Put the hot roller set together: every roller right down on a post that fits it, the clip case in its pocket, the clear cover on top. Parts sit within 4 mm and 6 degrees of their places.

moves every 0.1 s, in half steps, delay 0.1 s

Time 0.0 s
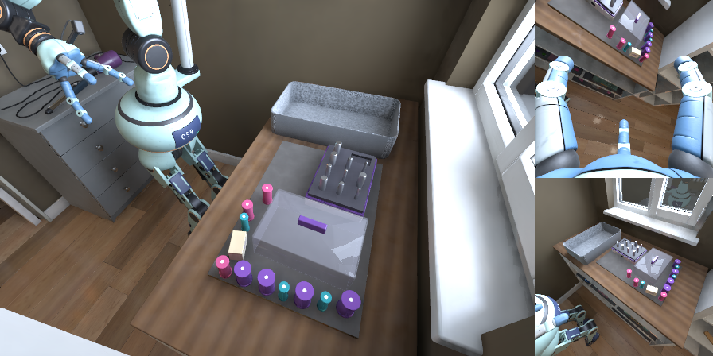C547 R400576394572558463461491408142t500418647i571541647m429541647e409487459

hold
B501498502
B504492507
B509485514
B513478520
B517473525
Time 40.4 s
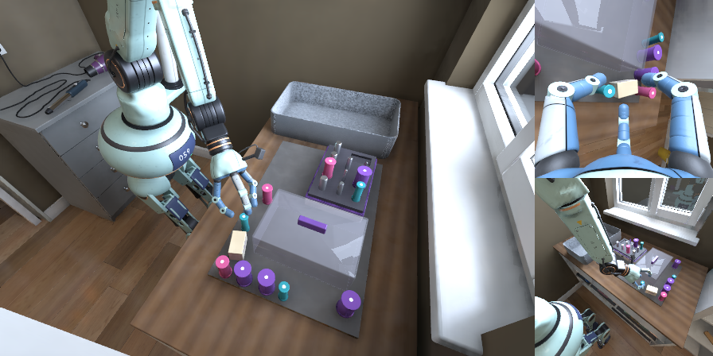C547 R485631345533571437439465429058t500463647i532519647m468518646e447504404

hold
hold
R502518499501500502500
R502536499
R500540500
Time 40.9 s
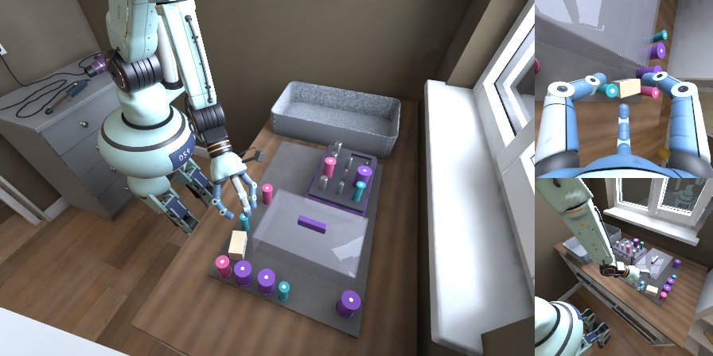C547 R485634345532571437439465429058t500463647i532519647m468518646e450507402

R500530500
R500516500
hold
hold
hold
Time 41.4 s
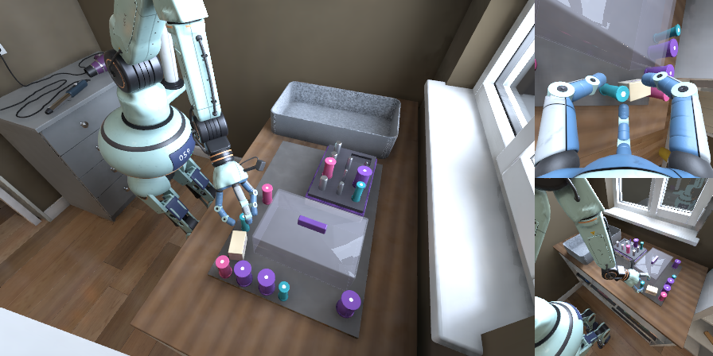C547 R485639345532571437439465429058t500463647i532519647m468518646e453510399

Rt500512501m506497502
hold
Rt500513500m507496501
Rt500510499m509495500
Rt500506499m510494499
Rm509495499
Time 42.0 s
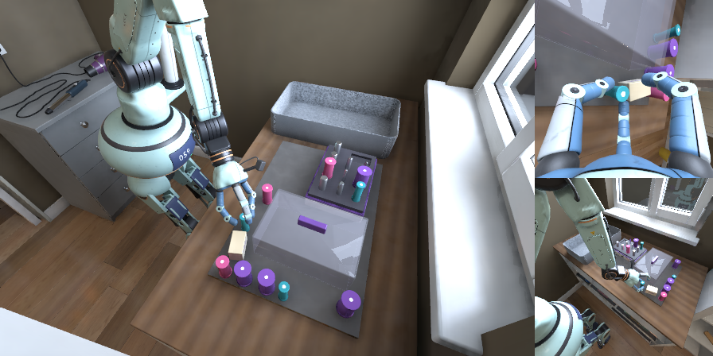C547 R485639345532571437439465429041t500479647i532519647m476514648e453510399

hold
Rt500501500m506497498
Rt500503499m507495497
Rt500504499m508494496
Rt500506498m507493496
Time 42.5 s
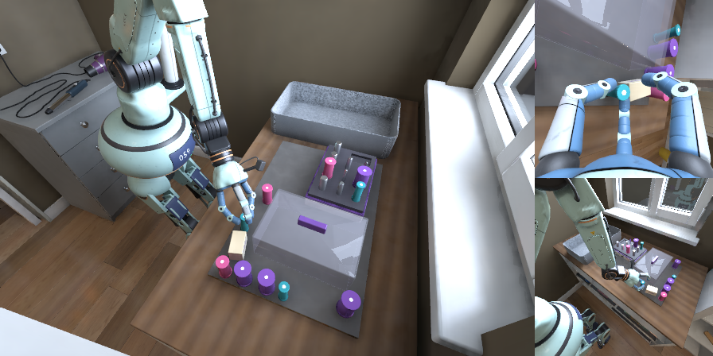C547 R485639345532571437439465429036t500479647i532519647m483511647e453510399

Rt500507497m507492495
R500498500t500508497m505491496
R500478500
R501452502
R505426502
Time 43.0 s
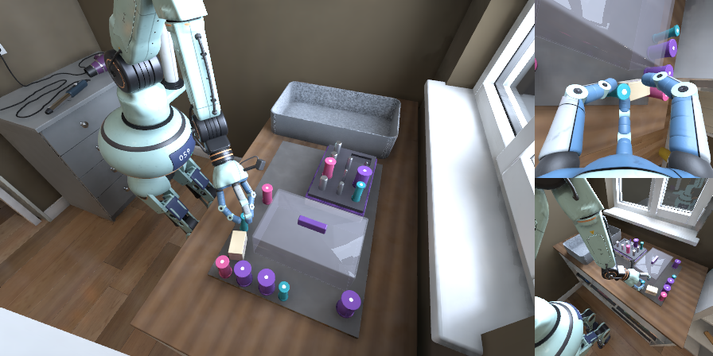C547 R485638344532571437439465429034t500480647i532519647m484510646e452509400

R513412506
R532418514
R552430522500498500500
R570454531500490500500
R583472539500484500500
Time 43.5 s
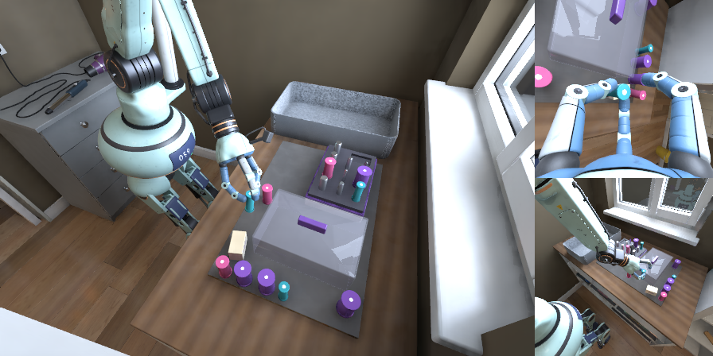C547 R493615349534571438440465428034t500480647i532519647m484510646e439496416

R590484540499484498500
R595490541501486497500
R593492542501486497500
R590492540499486498500
R592492540499486498500
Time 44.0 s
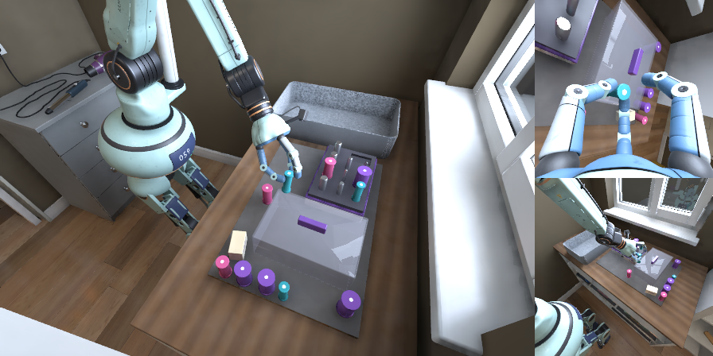C547 R519612360542571443451465420034t500480647i532519647m484510646e446499419

R593494542502486499500
R591492542502486499500
R593490542499486498500
R593492542499486498500
R593492542501486497500
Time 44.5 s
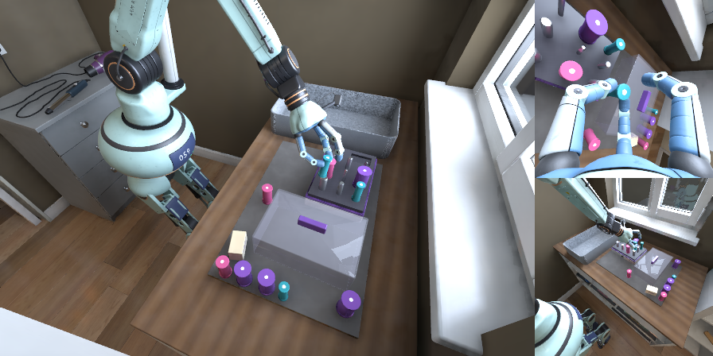C547 R544610372549570449461466415034t500480647i532519647m484510646e456504421

R593492542501486497500
R593492542499486498500
R588496539499486498500
R578500534501486497500
R552514522
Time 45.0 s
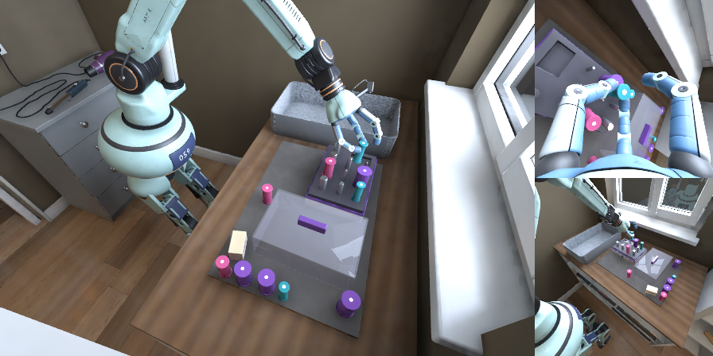C547 R569608383556570456471466410034t500480647i532519647m484510646e467513423

R527526512
R510520503
hold
hold
hold
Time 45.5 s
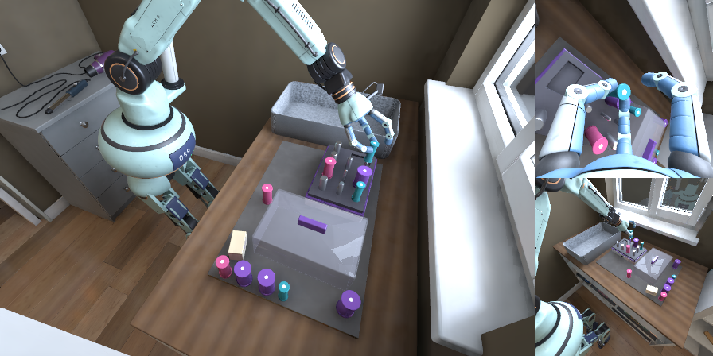C547 R575612385557570457473467410034t500480647i532519647m484510646e471516423

R500502500501500497500
R498506501505500496500
R498508501506500498500
R498510501504500499500
R498512501
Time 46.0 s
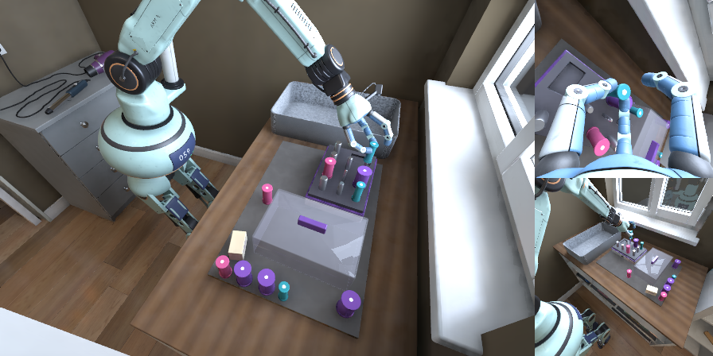C547 R575613385559570459473470409034t500480647i532519647m484510646e471516423

R500514500
R500514500
R500516500
R500524500
R500532500
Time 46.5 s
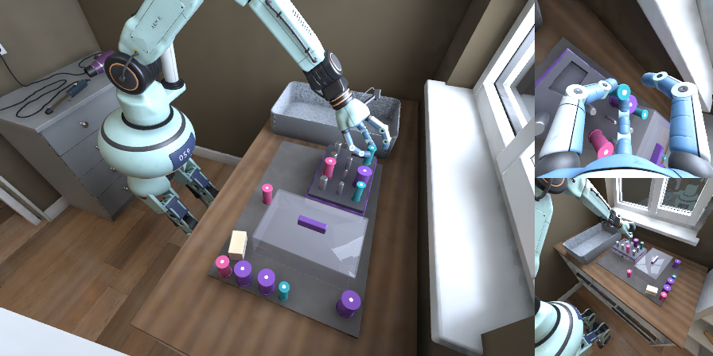C547 R574617386559570460473470408035t500480647i532519647m483510646e472518422

R500536500
R500536500
R500526500
R500518500
R500508500
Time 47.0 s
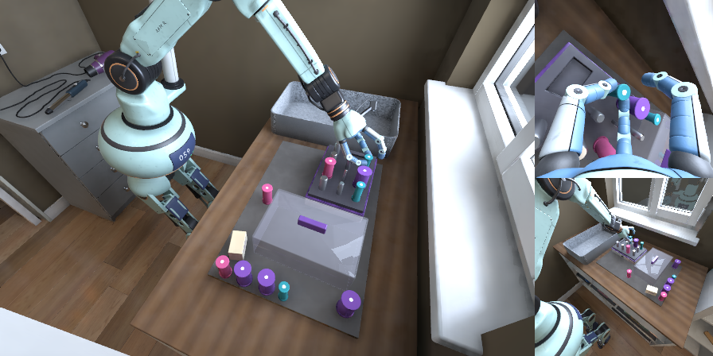C547 R575626386559570460473470409035t500480647i532519647m483510646e476522422

R500502500
hold
R500502500
Rt500501500m500499500
Rt500500499m500499500
Rt500499500i501501500m499500500
Rt500497500i503502500m497501500
Rt500496500i502501500
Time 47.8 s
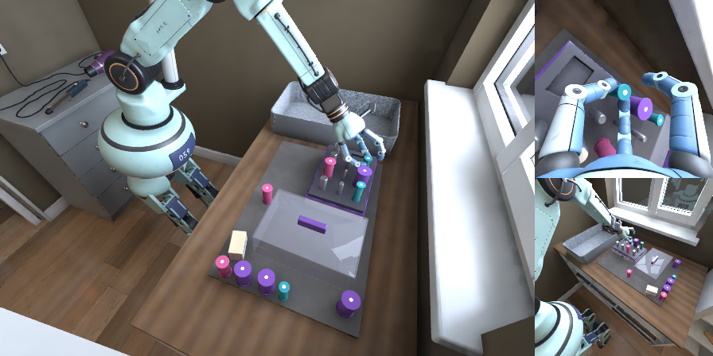C547 R574627386559570460473470408037t500479647i533519647m483511647e476523422

Rt500497500i499499500m497501500
Rt500494500i496497500m495502500
Ri493496500m495502500
Ri492495500
hold
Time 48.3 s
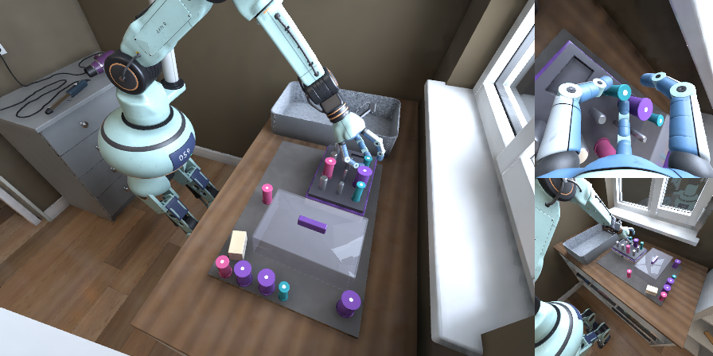C547 R574627385559570460473470409042t500472647i528516647m477514647e476523422

hold
hold
R500496500
R497476497
R493452492
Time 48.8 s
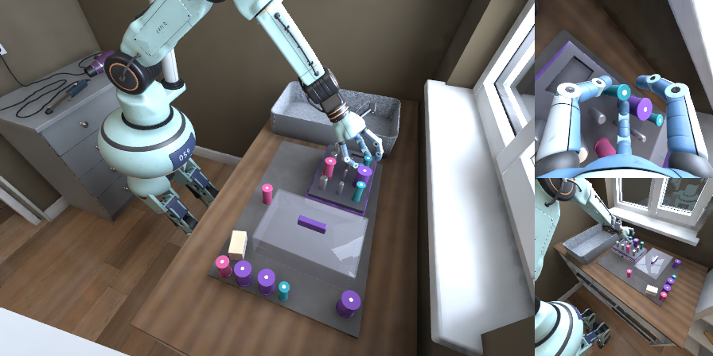C547 R574625385559570460473470409040t500471647i524514646m476514647e475521422

R479438471
R464440451501496502500
R448462431501496504500
R440486419502496506500
R439502415501496508500
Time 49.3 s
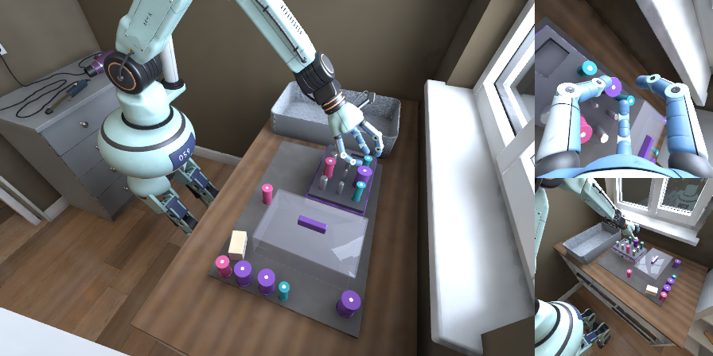C547 R563613371559571462476470408040t500471647i524514646m476514647e464512416

R437506418501498508500
R437506416500498506500
R434508415501498504500
R437508416501498504500
R437508416
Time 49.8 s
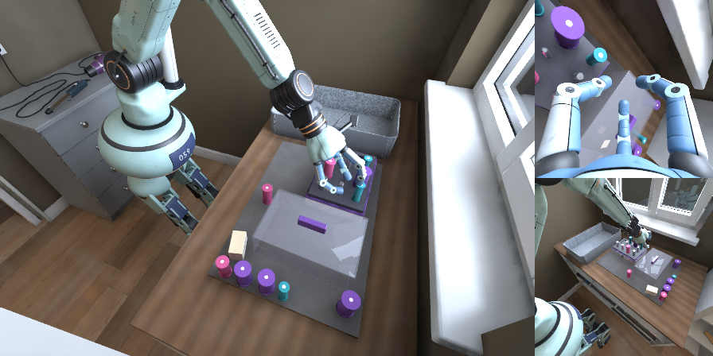C547 R548614350556574464479470407040t500471647i524514646m476514647e459510408

R437508418499498503500
R437508418
R434508415498498501500
R436508414497498499500
R437508416497498497500
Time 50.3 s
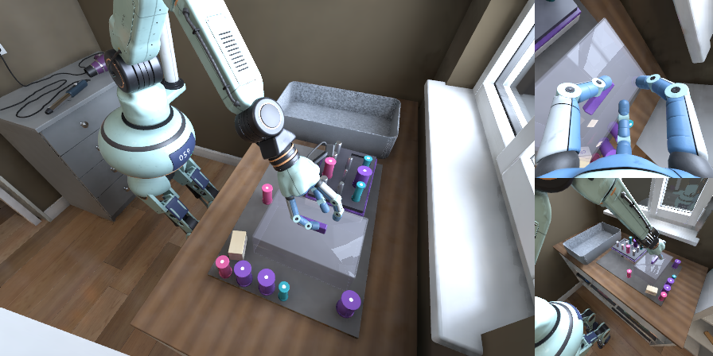C547 R528616325556574464482468407040t500471647i524514646m476514647e451511395

R437508418497498497500
R437510416494498496500
R440514419494498496500
R448536431495498498500
R460554446497496499500
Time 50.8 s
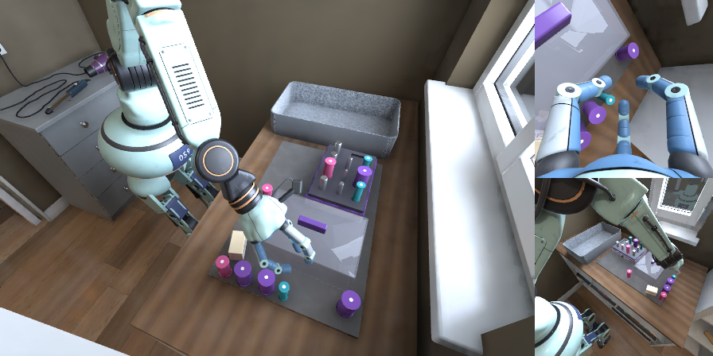C547 R512621303560571462483465408040t500471647i524514646m476514647e445517382

R476558468
R492544488
R499524498
R500508500
hold
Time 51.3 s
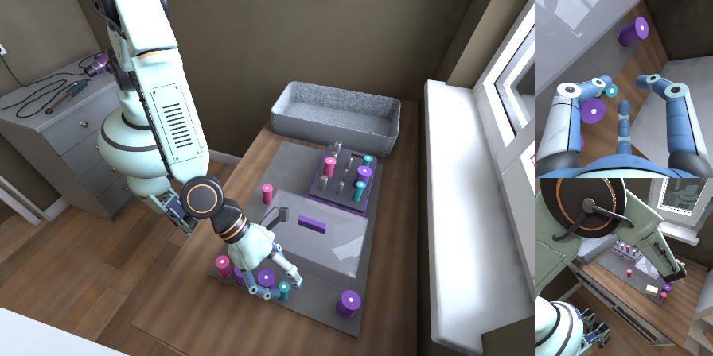C547 R509631299560571463484465408040t500471647i524514646m476514647e446524376

hold
R500518500
R500536500
R502540499
R502530499
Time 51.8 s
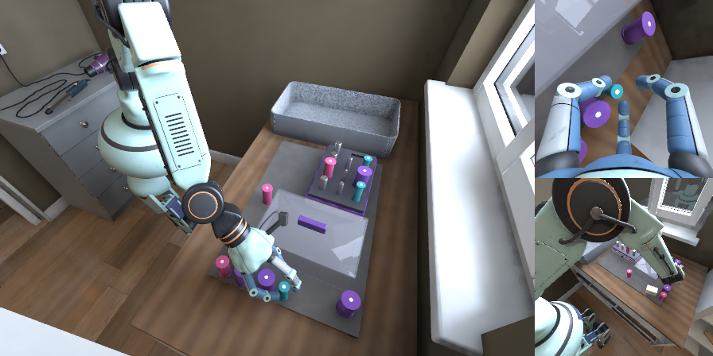C547 R509637299560571463484465408040t500471647i524514646m476514647e447527374

R500516500
hold
hold
Rt500509500m508496500
hold
Rm507496500
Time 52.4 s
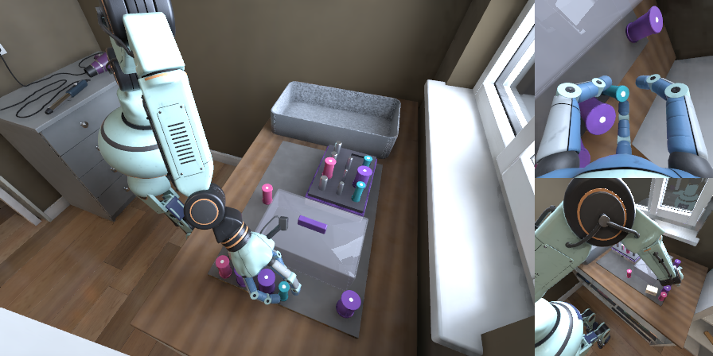C547 R509639299560571463484465408036t500475647i524514646m478513647e448529373

hold
Rt500504499m503497499
Rt500505498m505496498
Rt500507497m506494498
Rt500507496m507493497
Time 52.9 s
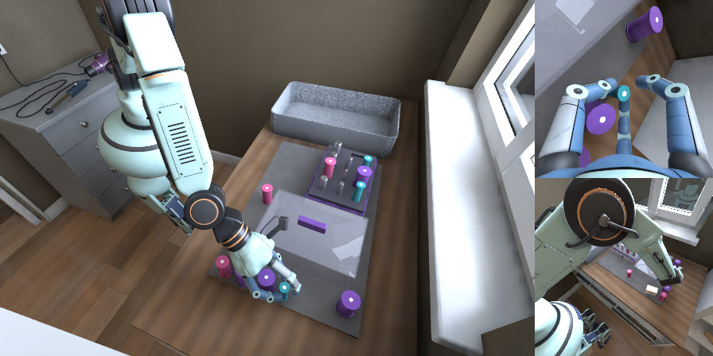C547 R509639299560571463484465408030t500480647i524514646m482511647e448529373

Rm507491496
Rm508489495
hold
hold
R500476500
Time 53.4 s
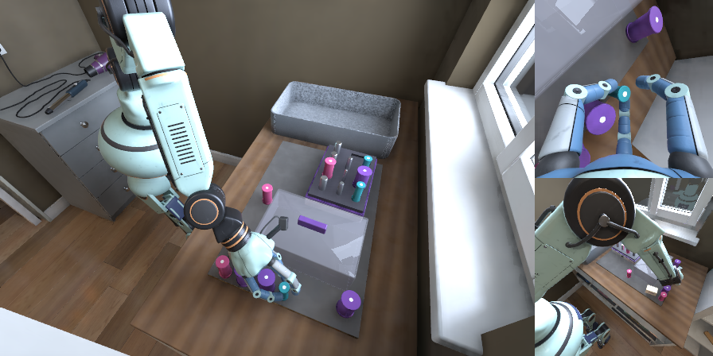C547 R509639299560571463484465408029t500481646i524514646m483511647e448529373

R500450500
R502424506
R509410514
R523412534500504500500
R534424554501506502500
